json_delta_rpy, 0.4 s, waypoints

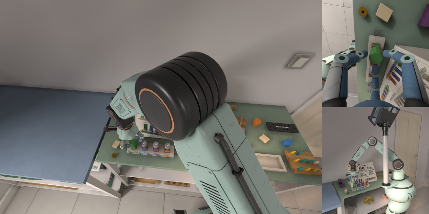R 331 396 906, -1 -1 -100, 93 -37 -1, 41, tips 0 -29 146, 25 14 146, -25 14 146. Base. Camera 43 218 1562, 62 7 -78, 11 -99 0

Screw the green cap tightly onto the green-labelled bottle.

{"arm": {"position": {"x": 0.2, "y": -0.3, "z": -5.3}, "rotation": {"roll": 0.1, "pitch": 0.0, "yaw": 36.7}, "grip": 0.23, "thumb": {"thumb_x": 0.0, "thumb_y": 4.0, "thumb_z": 0.0}, "index": {"index_x": -4.0, "index_y": -2.0, "index_z": 0.0}, "middle": {"middle_x": 3.0, "middle_y": -2.0, "middle_z": 0.0}}, "base": {"forward": 0.0, "left": -0.1, "turn_left": 0.0}}
